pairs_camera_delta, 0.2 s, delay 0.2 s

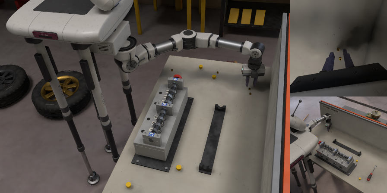R 587 -71 1656, 10 73 68, 99 -1 -13, 28. Base. Camera 1997, -11 -73 -68

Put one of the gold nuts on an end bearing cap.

position x=+1 y=+4 z=+4 rotation rx=-0.6 ry=-3.9 rz=-3.8 | base forward=+0 left=+0 turn_left=+0.0
